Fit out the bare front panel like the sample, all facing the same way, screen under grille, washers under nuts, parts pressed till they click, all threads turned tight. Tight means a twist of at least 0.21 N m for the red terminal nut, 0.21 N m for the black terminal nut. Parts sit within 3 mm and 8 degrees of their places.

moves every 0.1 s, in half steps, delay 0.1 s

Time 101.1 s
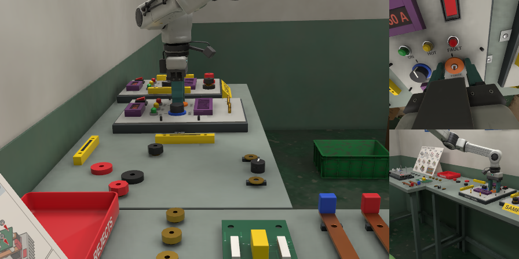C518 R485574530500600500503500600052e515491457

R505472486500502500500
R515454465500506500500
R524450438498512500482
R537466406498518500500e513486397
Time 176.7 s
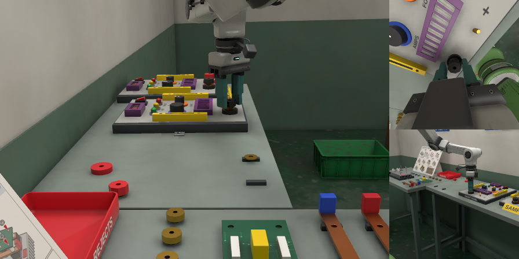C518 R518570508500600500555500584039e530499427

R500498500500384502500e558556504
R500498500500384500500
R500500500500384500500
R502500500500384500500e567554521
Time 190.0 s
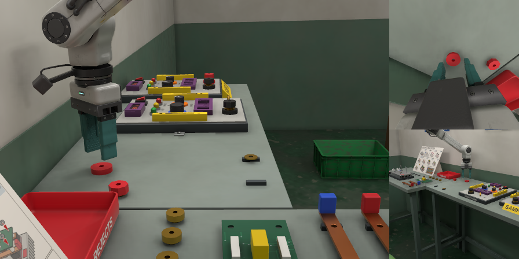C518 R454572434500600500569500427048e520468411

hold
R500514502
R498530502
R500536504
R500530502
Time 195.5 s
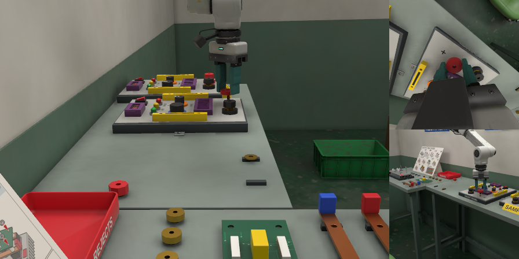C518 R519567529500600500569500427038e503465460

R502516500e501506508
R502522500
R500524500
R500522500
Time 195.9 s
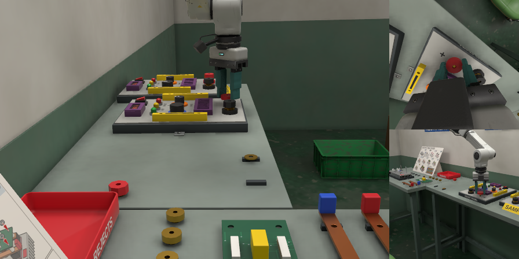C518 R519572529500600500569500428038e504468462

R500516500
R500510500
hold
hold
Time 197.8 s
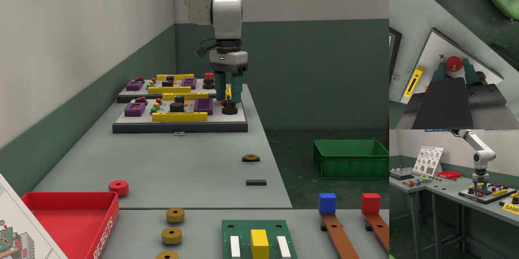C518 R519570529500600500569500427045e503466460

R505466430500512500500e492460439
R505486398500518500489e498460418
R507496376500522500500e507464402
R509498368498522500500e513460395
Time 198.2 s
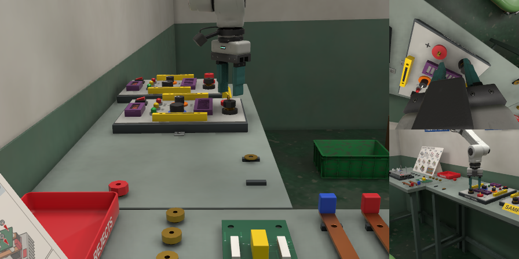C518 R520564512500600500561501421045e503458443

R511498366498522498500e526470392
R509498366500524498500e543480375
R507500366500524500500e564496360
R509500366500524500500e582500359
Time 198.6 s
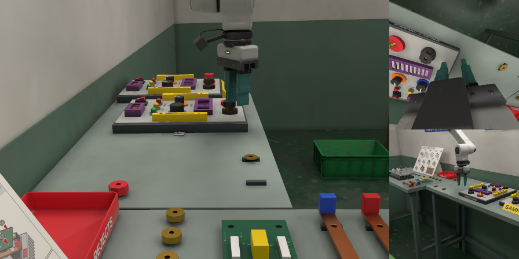C518 R522564483500600500546500411034e512453416

R509502366498522500500e594498368
R509508370498522500500e607502375
R506520380500522500500e618520392
R507532400500518500500e608532419
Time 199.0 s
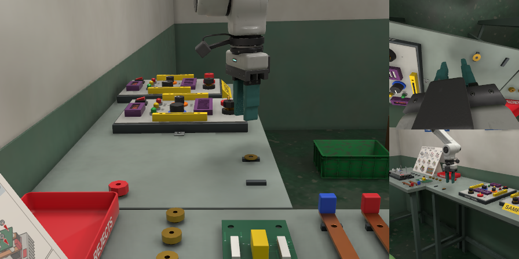C518 R524565456500600500531500405034e535454390

R505536436500512500500e579540453
R502532470e550540477
R501518490e531532490
Re518518495
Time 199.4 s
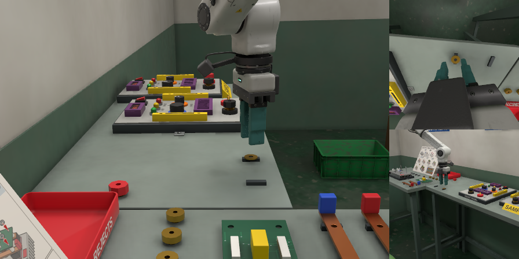C518 R525572444500600500524500403034e548462383

R500500500
hold
hold
hold
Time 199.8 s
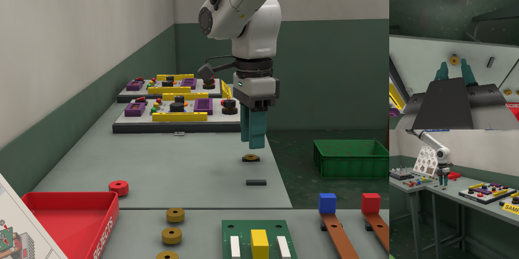C518 R525572443500600500524500403034e549463383

R498512500
R496526500
R496530500
R498526498
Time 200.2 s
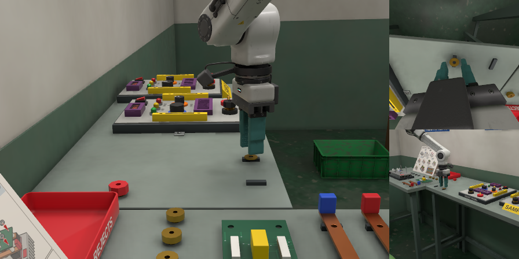C518 R524577443500600500524500403034e548466384

R500518500
R500510500
hold
hold
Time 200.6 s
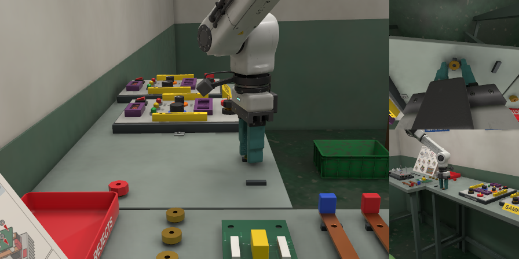C518 R524579443500600500524500403034e548467384

R500498500500500500487
hold
hold
hold
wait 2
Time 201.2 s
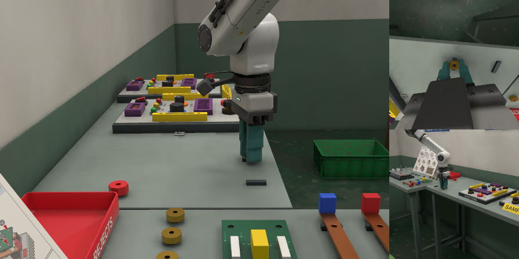C518 R524579443500600500524500403025e548467384

hold
R500500500500500500495
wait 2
R501490512500498500500
R500476528500492500500
R497450564500478500500
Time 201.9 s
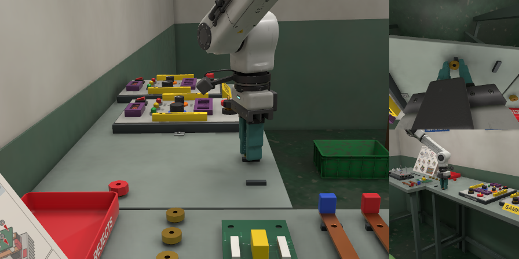C518 R524577446500600500526500404025e547467385

R495432598500466500500
R493438624498458500500
R492456636498452500500
R492478640500450500500
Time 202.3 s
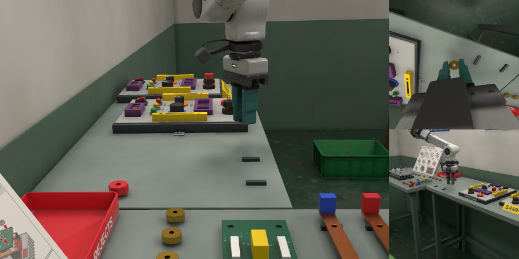C518 R522565470500600499553499415025e538475395

R492494640500452502500
R492500640500452502500
R492500640500450502500
R492500640502450500500
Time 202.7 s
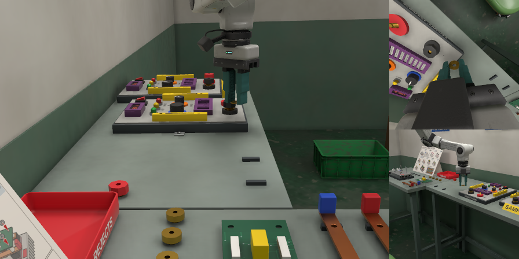C518 R520564504500600499583499444025e529492419

R492500638502452502500
R494500620500458502500
R495500598500466502500
R496502562502478500500
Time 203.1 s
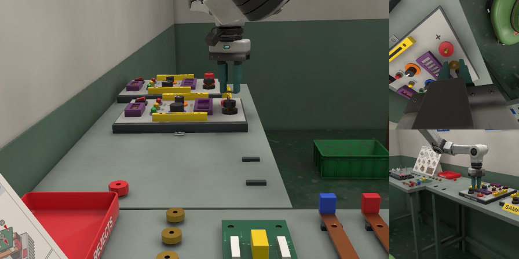C518 R519564526500600499595499467025e525501444

R498502528502490500500
R497506508
R498510502
hold
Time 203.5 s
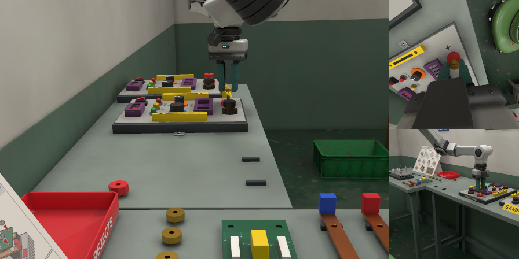C518 R519566529500600500596500472025e526502447

R500504498
hold
hold
hold
R500504500
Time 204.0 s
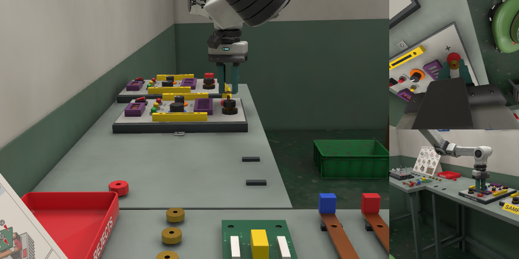C518 R519566529500600500596500472025e526502447

R500510500
R500512500
R500512500
R500516500
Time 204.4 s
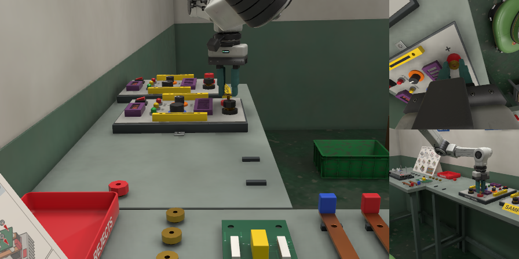C518 R519569529500600500596500471025e527503447

R500520500
R500516500
R500508498
R500502500
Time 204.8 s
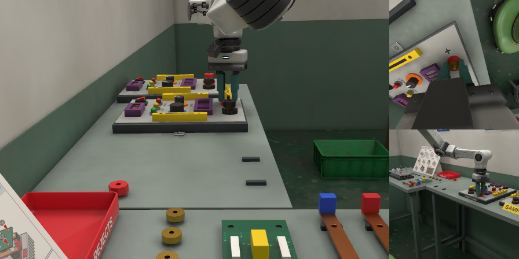C518 R519572529500600500596500471025e528504447

R500502500
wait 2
R500502500500500500510
R500502500500500500507
hold
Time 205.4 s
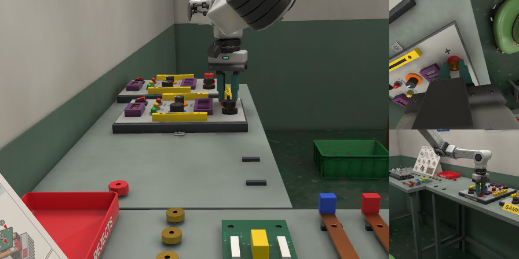C518 R519572529500600500596500472025e528504447

hold
hold
hold
R498496494500498500500
R495486486500494500500
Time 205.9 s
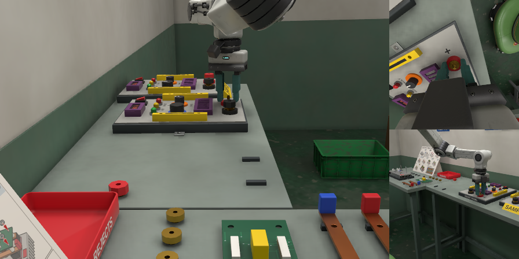C518 R519572529500600500596500472032e528504447

R483466463500484500506
R469446430500472500500
R457446399500462500500
R450464382500456500500
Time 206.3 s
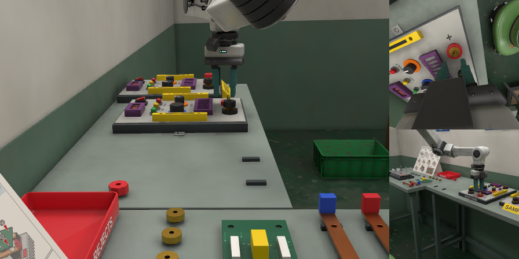C518 R513563515500600500600500490032e530502434

R446482378498452500500
R447494376498452500500
R447498376500452500500e546488421
R447500376500452500500
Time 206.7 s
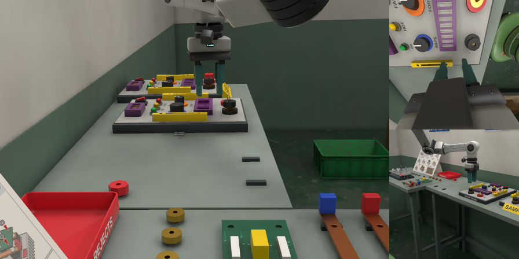C518 R503560492500600500598500521038e540500415

R445500376500452500500
R445500376500452500500
R445500376498452500500
R447500376498452500500
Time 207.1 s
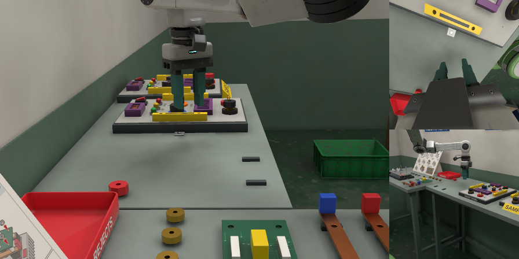C518 R490560462500600500581500558038e549499404

R447498376500452500500
R447498376500452500500
R445502376500452500500e503482480
R445508376500452502500e495480486
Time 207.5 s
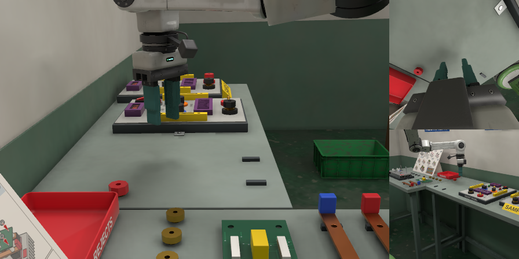C518 R480560438500600500559499580038e553496399

R448522380498454502500e488486495
R454542390498458500500e479492507
R462550415500468500500
R476544448500480502500
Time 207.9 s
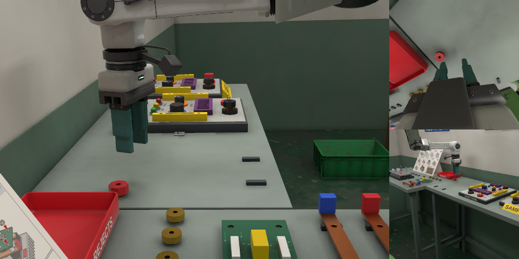C518 R468568412501600501528499596038e549494400

R489530479498490502500
R496516496
hold
hold
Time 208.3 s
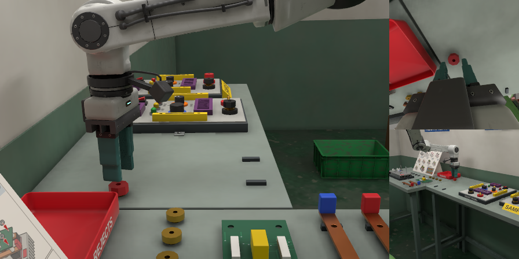C518 R467572409500600500524500597038e547494401

hold
R498502500
R494506500
R494514502
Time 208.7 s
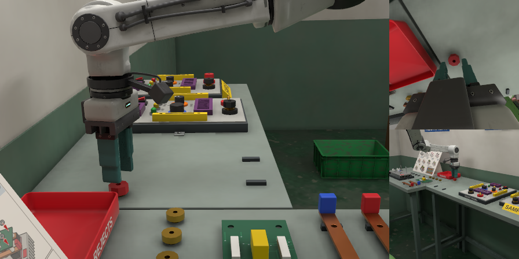C518 R466573409500600500524500597038e547494402

R498522502
R500526500
R500524500
R500516500
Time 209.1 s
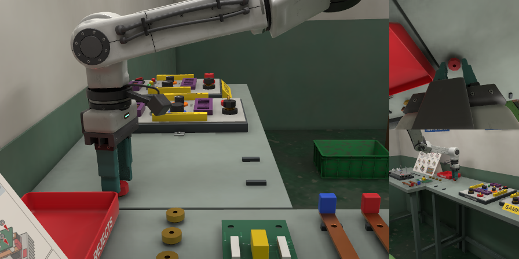C518 R466578409500600500524500597038e546496404

R500510500
hold
hold
R500498500500500500488
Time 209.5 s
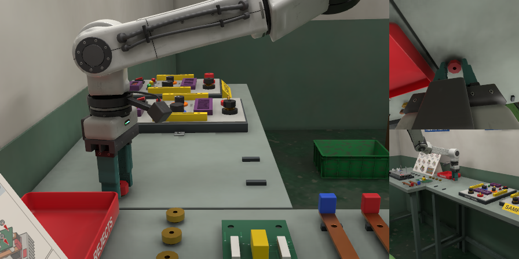C518 R466579409500600500524500597038e545496405

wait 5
R500500500500500500496
hold
hold
R505488510500498500500
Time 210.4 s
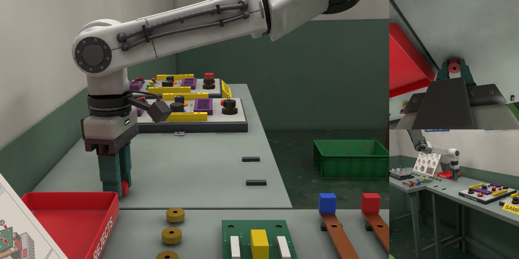C518 R466579409500600500524500597029e545496405

R512474525500494500500
R526450558500486500500
R540430589500478500500e537512485
R552432614500472500500e532518494
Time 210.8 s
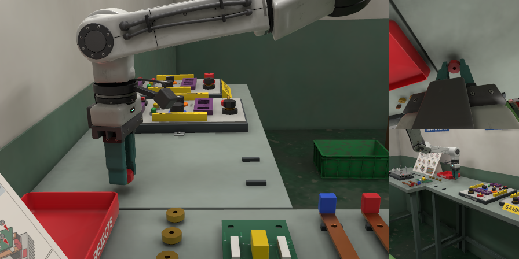C518 R470572417499600500517500599029e551498402

R557446624500468498500e525526510
R559470630502466498500e518538529
R559488630502468498500e513542541
R559498630500468498500e510546551
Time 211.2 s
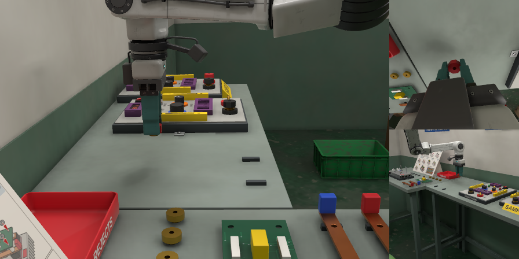C518 R483562447500600500491500600029e556505407

R557500630500468500500e506546557
R557500628500468500500e504544562
R557500628500468500500e503542568
R557500628500468500500e503540576
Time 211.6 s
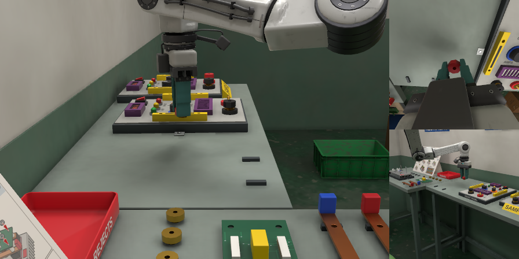C518 R493562471500600500470500595029e557515420

R557500628500468500500e502536580
R557500628502468500500e500534584
R557500628502468500500e500530586
R557500628500468500500e498524588
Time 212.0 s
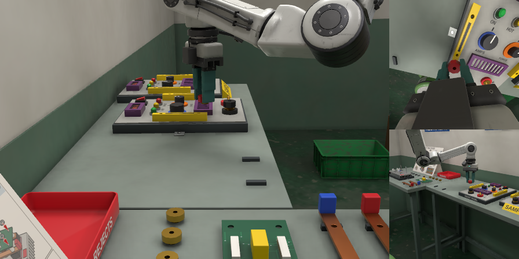C518 R505562499500600500449500586029e557522438

R555500624500468500500e496514588
R548500610500472500500e493508576
R540500589502478502500e490502559
R524500556502486502500
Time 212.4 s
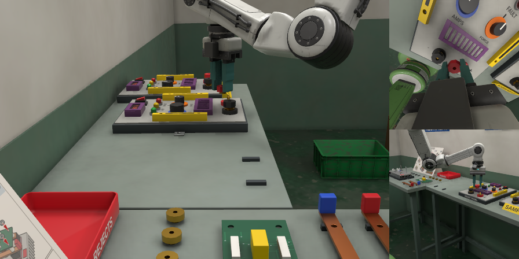C518 R516562524500600499431501573029e555524454

R510502525502492500500
R501506508
R500510502
R500508500
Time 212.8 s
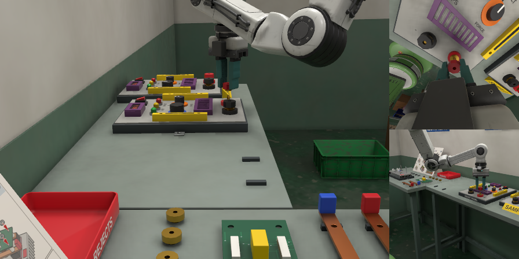C518 R519563529500600500427500569029e555524456

hold
R500500500
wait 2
R500506500
R500512500
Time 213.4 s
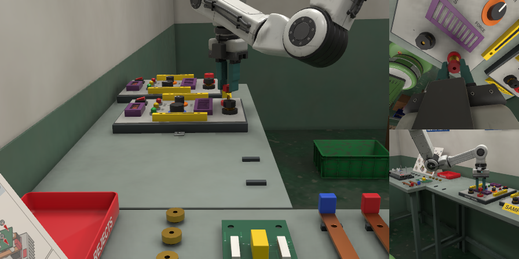C518 R518565529500600500428500569029e555524456

R502512500
R500510500
R500512498
R500514500
